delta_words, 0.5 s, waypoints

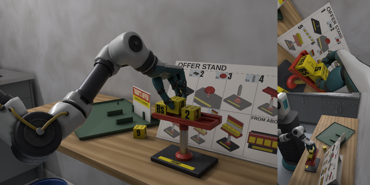R 102 235 807, 40 91 -14, 63 -16 76, 36, tips 15 21 124, 24 71 125, 6 72 125, -10 43 56, -22 42 51. Base. Camera 424, -1 25 97, 100 4 0

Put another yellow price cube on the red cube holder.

R right 1 down 10 near 1 tipnear 2 ccw 1 tipleft 1 close 15t500515497i499493498m500493498r500500500l501499501 B500500500
